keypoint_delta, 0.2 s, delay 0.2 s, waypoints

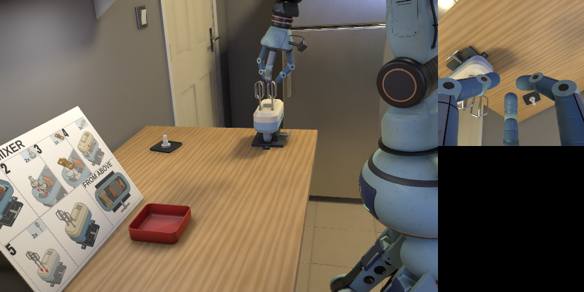R 132 287 1220, -22 97 1, -96 -22 -18, 22, tips 0 -24 144, 14 8 142, -14 8 142. Base. Camera 550, -3 37 93, 100 7 0

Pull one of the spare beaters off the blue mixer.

R538493578507504494474490534t500496503i510506505m490507505 B499500500
